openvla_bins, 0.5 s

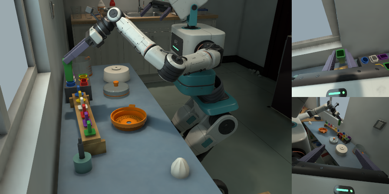R 35 -502 1553, -51 70 -49, -85 -32 42, 128. L -317 -155 1011, -78 62 11, -20 -41 89, 36. Base. Camera 546, 0 -90 -43

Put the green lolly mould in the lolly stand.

128 128 128 128 128 128 255 128 87 214 129 123 126 52 128 128 128
